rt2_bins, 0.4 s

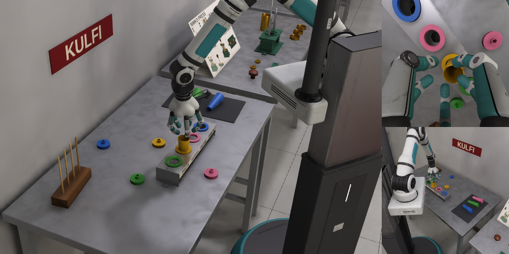R 226 481 145, 10 -13 -99, -61 77 -16, 45, tips 0 -31 146, 29 -9 147, 18 24 146, -18 24 146, -29 -9 147. Base. Camera -1091 1148 1123, 74 -39 -55, -44 -90 4

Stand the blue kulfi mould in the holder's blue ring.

0 180 74 133 149 143 127 177 128 128 128 128 128 128 128 128 128 128 129 128 128 128 128 128 128 128
